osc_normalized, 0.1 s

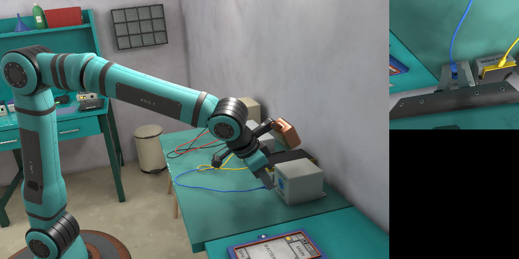R 734 -314 57, 44 0 -90, 0 100 0, 15. Camera 430 -987 529, 16 91 -38, 97 -22 -10

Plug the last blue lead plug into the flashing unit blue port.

[0.012, -0.003, 0.001, 0.000, 0.000, 0.000, 1.00]
